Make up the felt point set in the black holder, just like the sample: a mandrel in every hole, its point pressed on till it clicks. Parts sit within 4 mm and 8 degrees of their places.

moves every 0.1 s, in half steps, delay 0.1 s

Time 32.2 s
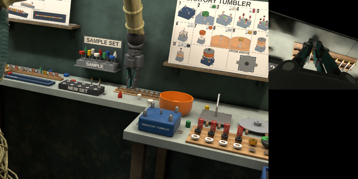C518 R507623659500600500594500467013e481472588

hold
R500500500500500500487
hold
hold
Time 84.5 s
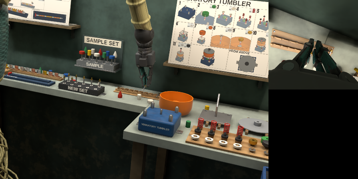C518 R519613647514597520595492471009e474456583

R421478490536490499500
R419478489538490500500
R421478490538490500500
R422478488536490499500
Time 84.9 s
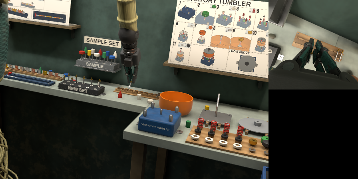C518 R502608645513588546597497477009e476450568

R420478487536490499500
R419478489536490499500e530512431
R421478490537488497500e535522434
R424480490537488497500e540534433
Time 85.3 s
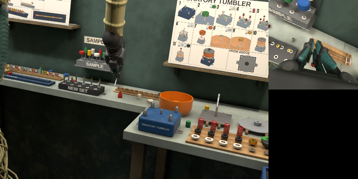C518 R485603642510573568599501484009e481451556

R425482491538490500500e546548432
R430486491538490500500e551562435
R434488492537490497500e554574437
R437492491537490497500e555586440
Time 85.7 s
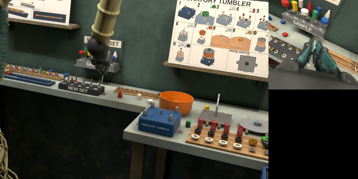C518 R470599640505552585600503492009e490462543

R440498490539488499500e553596446
R444500491539488499500e551602454
R448502493537490497500e546606461
R450504492537490497500e540608471
